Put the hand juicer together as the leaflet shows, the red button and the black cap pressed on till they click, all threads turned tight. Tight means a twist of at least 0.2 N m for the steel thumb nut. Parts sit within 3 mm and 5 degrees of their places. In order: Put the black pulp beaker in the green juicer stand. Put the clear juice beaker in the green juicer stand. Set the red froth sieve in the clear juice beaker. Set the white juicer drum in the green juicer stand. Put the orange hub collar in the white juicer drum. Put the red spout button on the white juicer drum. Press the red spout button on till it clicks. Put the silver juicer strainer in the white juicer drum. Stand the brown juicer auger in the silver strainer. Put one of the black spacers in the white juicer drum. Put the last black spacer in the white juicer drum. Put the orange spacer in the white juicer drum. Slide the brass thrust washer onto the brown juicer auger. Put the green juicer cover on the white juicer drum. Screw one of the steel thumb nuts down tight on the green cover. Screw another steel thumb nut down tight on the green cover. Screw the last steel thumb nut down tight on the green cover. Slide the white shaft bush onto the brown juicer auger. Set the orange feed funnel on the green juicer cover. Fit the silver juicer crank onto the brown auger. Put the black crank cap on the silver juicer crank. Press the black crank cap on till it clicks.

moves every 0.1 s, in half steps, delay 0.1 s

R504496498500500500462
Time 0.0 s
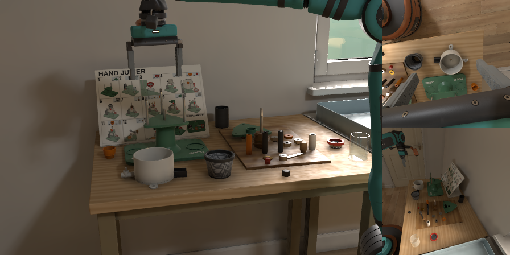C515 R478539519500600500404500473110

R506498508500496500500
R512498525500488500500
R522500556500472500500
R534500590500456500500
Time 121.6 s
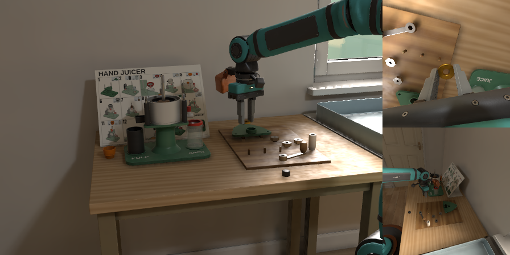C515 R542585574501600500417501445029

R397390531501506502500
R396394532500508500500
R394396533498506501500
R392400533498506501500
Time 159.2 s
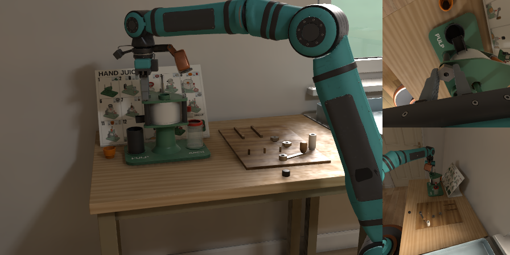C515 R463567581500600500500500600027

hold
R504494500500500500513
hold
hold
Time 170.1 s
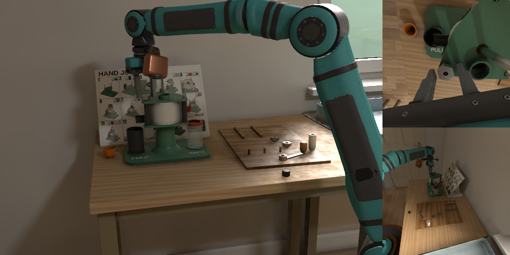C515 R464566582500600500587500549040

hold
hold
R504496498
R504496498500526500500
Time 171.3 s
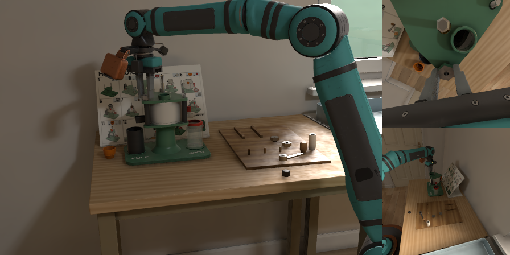C515 R464566582500600500577500437027

R502496499500650500500
R502496499500650500500
R502496499500650500500
R502496499500652500500
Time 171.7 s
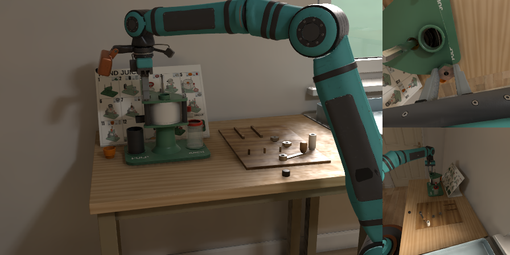C515 R464566581500600500505500400027

R502496499500652500500
R502496499500652500500
R502496499500652500500
R502496499500652500500
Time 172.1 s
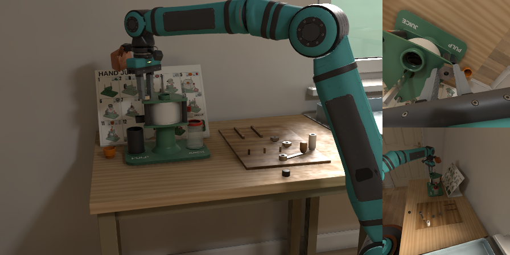C515 R464566581500600500429500429027

R502496499500652500500
R503496501500650500500
R503496501500650500500
R503496501500650500500
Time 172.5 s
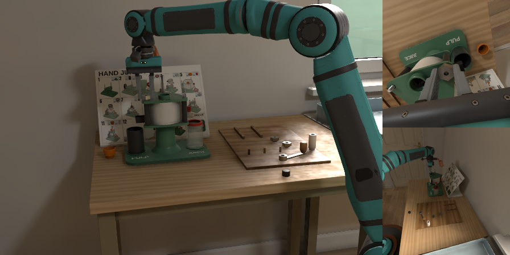C515 R463566581500600500400500505027

R503494501500652500500
R504494500500652500500
R504494500500652500500
R504494500500640500500
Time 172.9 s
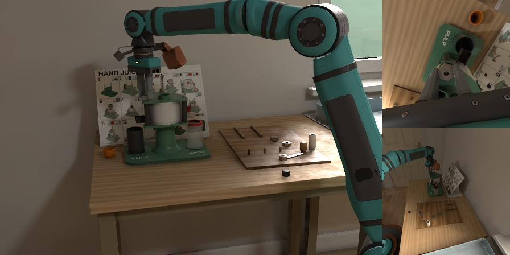C515 R463566581500600500436500577027

R504494500500620500500
R504494500500588500500
R504494500500552500500
hold
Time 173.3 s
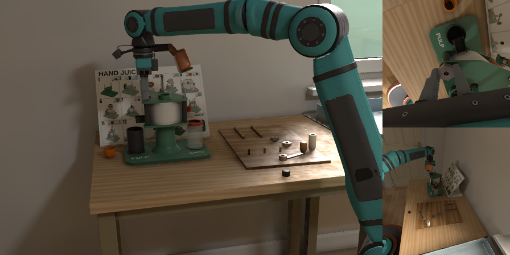C515 R463567581500600500494500600027

hold
hold
hold
R504494500500500500513
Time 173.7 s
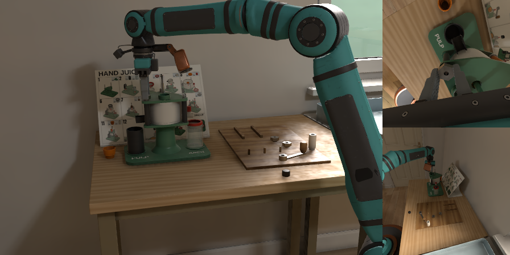C515 R463567581500600500501500600027

hold
hold
R501498497
R501498497500492500500
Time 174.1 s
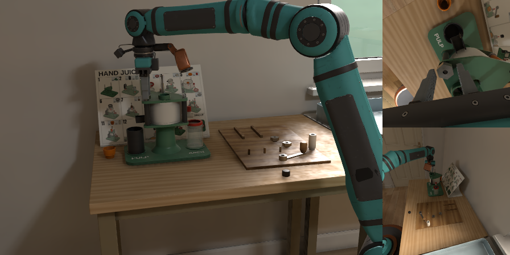C515 R464566582500600500501500600040

R501498497500452500500
R502498499500408500500
R502496499500372500500
R504496498500356500500
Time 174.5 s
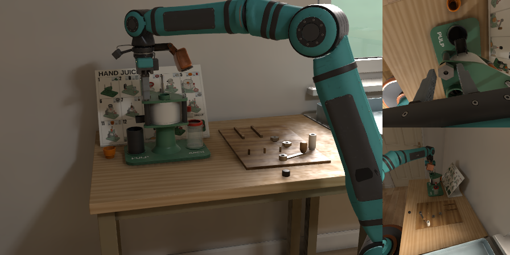C515 R464566582500600500472500596040

R504496498500352500500
R504498498501350502500
R502498499501350502500
R502498499501348502500
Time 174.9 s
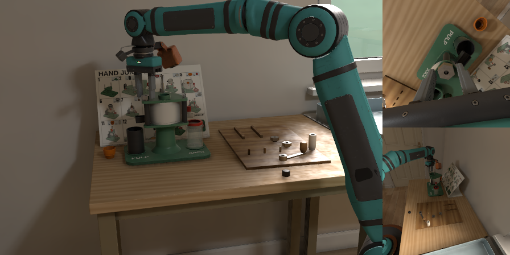C515 R464566582500600499411501546040

R502496499501348502500
R504496498500348500500
R504496498500348500500
R504496498500350500500
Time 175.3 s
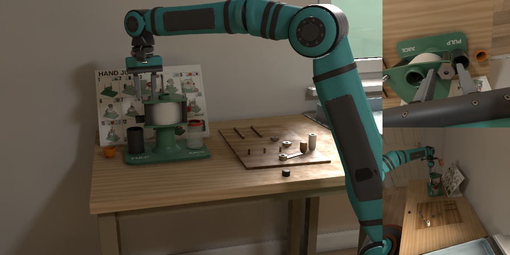C515 R464566582500600500406500465040

R501496497501350502500
R502496499501350502500
R502496499501348502500
R504498498500348500500
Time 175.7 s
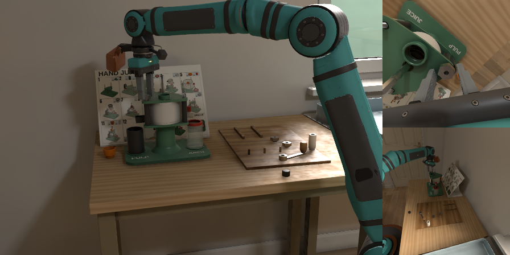C515 R464566582500600500463500407040

R504498498498348501500
R504498498498350501500
R502496499498350501500
R502496499500350500500
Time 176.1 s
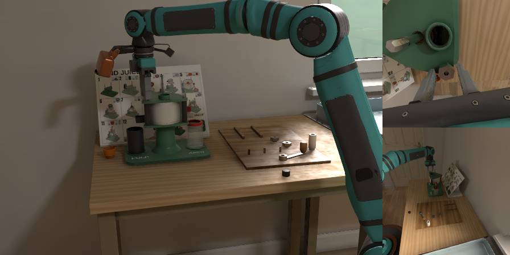C515 R464566582500600500544500410040

R502496499500348500500
R502496499500348500500
R502496499500348500500
R502496499500352500500
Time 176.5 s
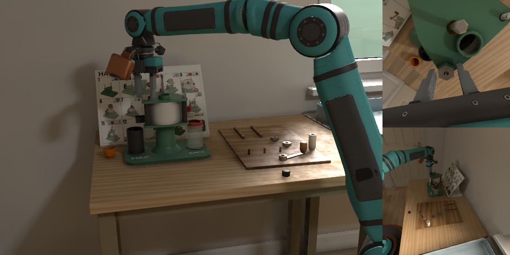C515 R464566582500600500596500472040

R502498499500370500500
R504498498500394500500
R504498498500432500500
hold
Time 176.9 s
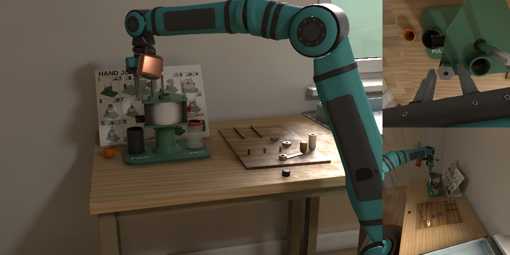C515 R464566582499600500590501544040

R501496497502486499500
R501496497502496499479
hold
hold
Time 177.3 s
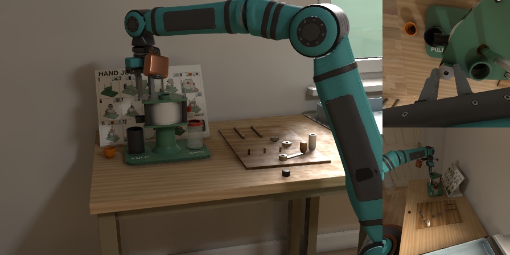C515 R463566581500600500587500550027

hold
R504496498500508500491
R504496498500546500500
R504496498500592500500
R504496498500628500500
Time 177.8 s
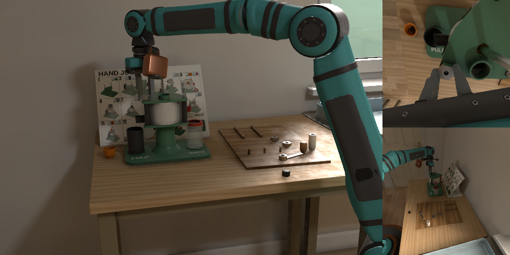C515 R463566581500600500590500545027

R504496498500644500500
R504496498500648500500
R504496498500650500500
R504496498500650500500
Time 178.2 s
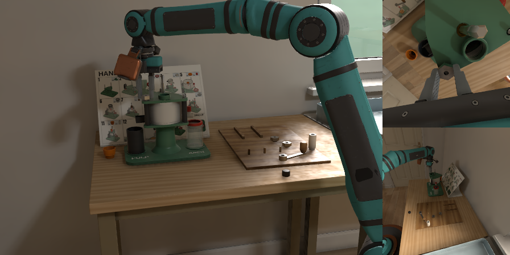C515 R463566581500600500596500473027

R504496498500652500500
R502496499500652500500
R502496499500652500500
R502496499500650500500
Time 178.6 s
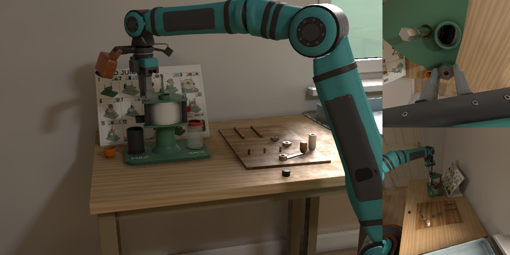C515 R463566581500600500545500411027

R502496499500650500500
R502496499500650500500
R502496499500652500500
R502496499500652500500
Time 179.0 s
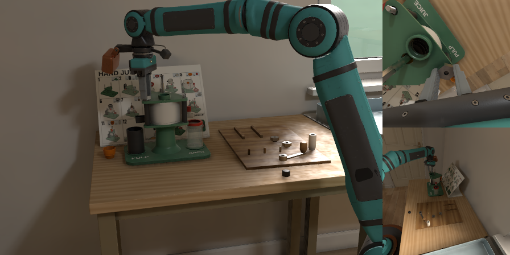C515 R464566581500600500465500406027

R502496499500652500500
R502496499500652500500
R502496499500652500500
R503494501500652500500
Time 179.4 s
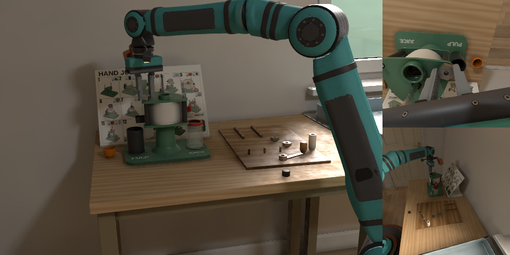C515 R463566581500600500407500464027

R504494500500650500500
R504494500500650500500
R504494500500650500500
R504494498500652500500
